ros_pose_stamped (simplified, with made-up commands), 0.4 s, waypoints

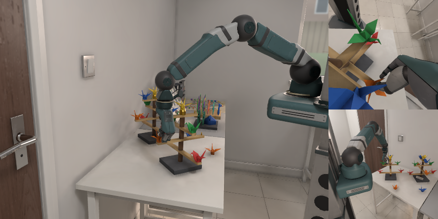R 452 450 160, 55 -25 -80, -71 35 -60, 6, tips 15 31 124, 16 60 125, 6 44 70. Base. Camera -158 1197 506, 61 -76 -23, -77 -64 3
pose: {position: {x: 0.4524, y: 0.4500, z: 0.1599}, orientation: {x: -0.502, y: 0.804, z: -0.266, w: 0.175}}
gripper: {position: 0.0058}
thumb: {thumb_x: 0.0150, thumb_y: 0.0312, thumb_z: 0.1243}
index: {index_x: 0.0157, index_y: 0.0604, index_z: 0.1254}
middle: {middle_x: 0.0062, middle_y: 0.0436, middle_z: 0.0704}
base: {forward: 0.0000, left: 0.0000, turn_left: 0.000}

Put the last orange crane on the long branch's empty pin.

pose: {position: {x: 0.4498, y: 0.4518, z: 0.1643}, orientation: {x: -0.504, y: 0.803, z: -0.266, w: 0.176}}
gripper: {position: 0.0051}
thumb: {thumb_x: 0.0151, thumb_y: 0.0325, thumb_z: 0.1243}
index: {index_x: 0.0153, index_y: 0.0629, index_z: 0.1251}
middle: {middle_x: 0.0063, middle_y: 0.0434, middle_z: 0.0738}
